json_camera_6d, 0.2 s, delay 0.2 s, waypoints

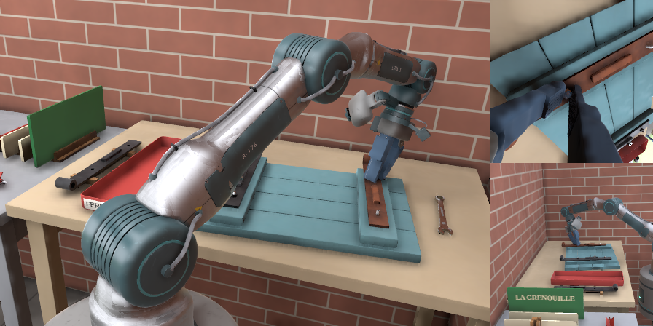R 300 30 1094, -33 93 17, -71 -13 -69, 12. Base. Camera 518, 4 -91 -41
{"arm": {"position": [0.300, 0.030, 1.094], "rotation": [0.620, 0.346, -0.705, -0.713, -0.128, -0.690], "gripper": 0.012}, "base": [0.000, 0.000, 0.000]}

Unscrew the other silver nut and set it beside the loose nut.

{"arm": {"position": [0.302, 0.035, 1.094], "rotation": [0.995, 0.075, -0.065, -0.068, 0.046, -0.997], "gripper": 0.010}, "base": [0.000, -0.001, 0.000]}
